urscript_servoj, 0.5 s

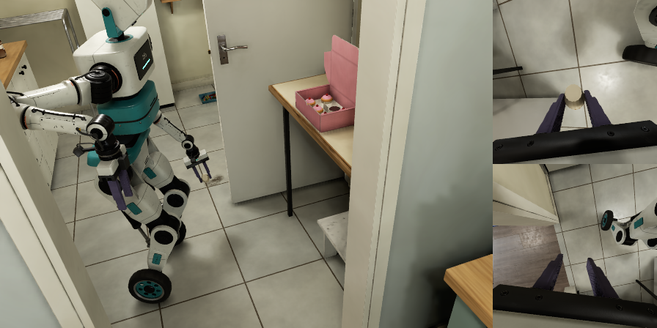R joints 76 132 -86 131 93 -78 -1, 157 -511 902, 0 0 -100, 0 100 0, 55. L joints -13 5 5 50 2 -26 105, 212 334 365, 19 10 -98, -92 -34 -22, 43. Torso joints 347. Base. Camera 671 -1493 1679, -10 82 -56, 99 6 -9
servoj([1.3179, 2.3052, -1.5066, 2.2824, 1.6210, -1.3631, -0.0236]) # right
rq_move(145) # right
servoj([-0.2341, 0.0846, 0.0940, 0.8793, 0.0301, -0.4516, 1.8410]) # left
rq_move(169) # left
set_torso([0.347])
set_base([0.000, 0.000, 0.0000])

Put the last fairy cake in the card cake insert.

servoj([1.3155, 2.2976, -1.5020, 2.2816, 1.6213, -1.3665, -0.0167]) # right
servoj([-0.2398, 0.0857, 0.0932, 0.8864, 0.0345, -0.4521, 1.8391]) # left
rq_move(170) # left
set_base([-0.029, 0.002, -0.0699])
